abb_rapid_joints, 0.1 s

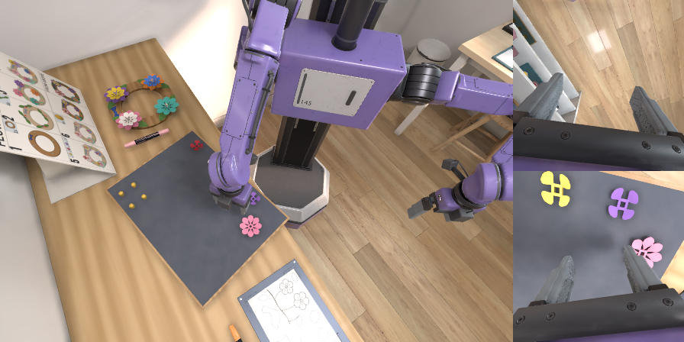R joints 156 -12 -3 112 30 -54 18, 468 -225 64, -1 -1 -100, 22 98 -1, 68. L joints 140 79 48 124 64 112 -169, 402 328 89, 0 1 -100, -11 99 1, 94. Torso joints 623. Base. Camera 721 -151 739, -48 -3 -88, -17 98 6
T_ROB_R: MoveAbsJ [155.9,-11.9,-2.8,111.5,30.0,-53.6,18.1], vmax, fine, tool0;
T_ROB_R: g_MoveTo 67.9;
T_ROB_L: MoveAbsJ [140.0,79.3,47.9,124.0,64.2,112.2,-168.9], vmax, fine, tool0;
T_ROB_L: g_MoveTo 94.0;
Set_torso [623.2];
Set_base [0.0,0.0,0.0];

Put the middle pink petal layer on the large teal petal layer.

T_ROB_R: MoveAbsJ [150.2,-12.1,3.8,102.5,26.0,-55.1,27.7], vmax, fine, tool0;
T_ROB_L: MoveAbsJ [140.0,79.3,47.9,124.0,64.2,112.1,-168.9], vmax, fine, tool0;
Set_base [-0.1,0.0,0.0];
